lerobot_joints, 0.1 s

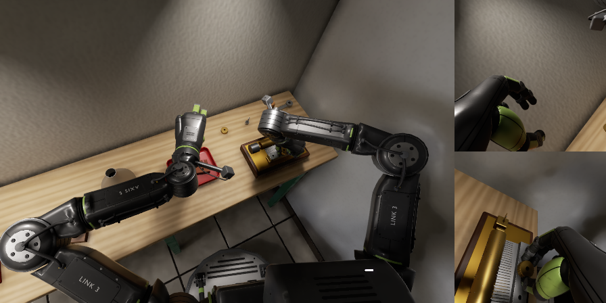R joints 124 14 -122 89 105 -102 149, 485 -149 88, 1 0 -100, 4 -100 0, 19, tips 10 30 124, 25 63 125, 6 63 125, -10 40 61, -21 40 55. L joints 114 56 -97 130 33 -65 80, 519 147 212, 64 -9 -76, -75 16 -65, 42, tips 15 -19 124, 24 -75 126, 6 -75 125, -10 -40 66, -22 -39 59. Torso joints 246. Base. Camera 111 175 799, 47 -15 -87, -12 -99 10
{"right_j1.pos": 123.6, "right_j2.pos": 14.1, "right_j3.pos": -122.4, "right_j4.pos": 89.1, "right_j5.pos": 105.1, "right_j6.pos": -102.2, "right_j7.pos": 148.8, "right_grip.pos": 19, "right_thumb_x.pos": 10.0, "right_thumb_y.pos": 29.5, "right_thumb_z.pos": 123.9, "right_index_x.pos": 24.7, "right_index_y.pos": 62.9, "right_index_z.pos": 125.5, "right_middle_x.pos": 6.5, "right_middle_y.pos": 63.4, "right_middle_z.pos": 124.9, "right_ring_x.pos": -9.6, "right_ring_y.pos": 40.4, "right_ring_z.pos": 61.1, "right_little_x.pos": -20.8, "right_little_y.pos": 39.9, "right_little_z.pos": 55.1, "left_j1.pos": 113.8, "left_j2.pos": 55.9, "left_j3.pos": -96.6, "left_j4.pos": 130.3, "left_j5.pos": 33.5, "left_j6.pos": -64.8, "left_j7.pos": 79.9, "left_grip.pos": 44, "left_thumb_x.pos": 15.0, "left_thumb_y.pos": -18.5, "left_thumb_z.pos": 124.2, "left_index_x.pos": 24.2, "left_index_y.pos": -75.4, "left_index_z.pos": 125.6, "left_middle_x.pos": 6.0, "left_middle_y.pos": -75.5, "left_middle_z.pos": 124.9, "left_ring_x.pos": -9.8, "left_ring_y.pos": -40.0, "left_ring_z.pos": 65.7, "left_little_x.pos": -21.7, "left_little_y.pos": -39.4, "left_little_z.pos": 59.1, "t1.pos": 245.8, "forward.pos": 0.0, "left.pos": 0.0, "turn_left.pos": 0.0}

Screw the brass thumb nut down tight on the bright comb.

{"right_j1.pos": 122.7, "right_j2.pos": 12.9, "right_j3.pos": -122.6, "right_j4.pos": 85.7, "right_j5.pos": 108.2, "right_j6.pos": -104.6, "right_j7.pos": 153.2, "right_grip.pos": 4, "right_thumb_x.pos": 21.0, "right_thumb_y.pos": 58.5, "right_thumb_z.pos": 112.9, "right_index_x.pos": 21.2, "right_index_y.pos": 48.4, "right_index_z.pos": 120.4, "right_middle_x.pos": 5.7, "right_middle_y.pos": 50.6, "right_middle_z.pos": 119.8, "right_ring_x.pos": -9.6, "right_ring_y.pos": 40.4, "right_ring_z.pos": 58.9, "right_little_x.pos": -20.7, "right_little_y.pos": 39.9, "right_little_z.pos": 53.6, "left_j1.pos": 113.8, "left_j2.pos": 56.0, "left_j3.pos": -96.5, "left_j4.pos": 130.4, "left_j5.pos": 33.5, "left_j6.pos": -64.8, "left_j7.pos": 79.9, "left_grip.pos": 44, "left_thumb_x.pos": 14.8, "left_thumb_y.pos": -18.6, "left_thumb_z.pos": 124.2, "left_index_x.pos": 24.2, "left_index_y.pos": -75.9, "left_index_z.pos": 125.4, "left_middle_x.pos": 6.0, "left_middle_y.pos": -75.6, "left_middle_z.pos": 124.9, "left_ring_x.pos": -9.8, "left_ring_y.pos": -40.0, "left_ring_z.pos": 65.8, "left_little_x.pos": -21.5, "left_little_y.pos": -39.4, "left_little_z.pos": 59.1, "t1.pos": 245.8, "forward.pos": 0.0, "left.pos": 0.0, "turn_left.pos": 0.0}
